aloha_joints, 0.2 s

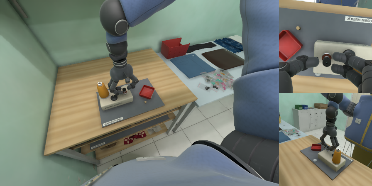R joints 124 23 -113 133 -62 17 98, 526 -28 94, 0 0 -100, -17 98 0, 28, tips 0 -26 158, 15 25 160, -15 25 160. Torso joints 515. Camera 130 -21 546, 61 -14 -78, -23 -97 0
[2.172, 0.398, -1.980, 2.316, -1.088, 0.295, 1.702, 0.18, 0.000, -0.026, 0.158, 0.015, 0.025, 0.160, -0.015, 0.025, 0.160, 0.515]

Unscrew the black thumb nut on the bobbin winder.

[2.158, 0.403, -1.964, 2.317, -1.105, 0.293, 2.121, 0.18, 0.000, -0.026, 0.158, 0.015, 0.024, 0.160, -0.015, 0.024, 0.160, 0.516]
